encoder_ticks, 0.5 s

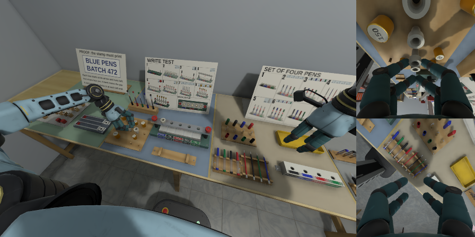R joints 141 68 -124 119 112 -94 87, 391 -277 258, 0 0 -100, 76 -65 0, 30, tips 19 -23 131, 19 23 131, -19 24 131, -19 -23 131. L joints 91 83 -110 94 -60 68 1, 422 362 62, 0 -50 -87, 100 1 0, 19, tips 19 16 131, 19 -19 131, -19 -6 127, -19 7 127. Torso joints 654. Base. Head 15 50. Camera 127 21 568, 62 17 -77, 26 -97 0
3654,2817,635,3405,3323,982,3040,30,19,-23,131,19,23,131,-19,24,131,-19,-23,131,3085,2987,799,3123,1369,2817,2059,19,19,16,131,19,-19,131,-19,-6,127,-19,7,127,654,0,0,2048,2219,2616

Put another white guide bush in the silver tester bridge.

3654,2817,635,3404,3323,982,3039,30,19,-23,132,19,24,131,-19,23,131,-19,-23,131,3167,3027,898,3231,1343,2912,2192,4,19,4,127,19,1,124,-19,1,124,-19,0,125,654,0,0,2048,2219,2615
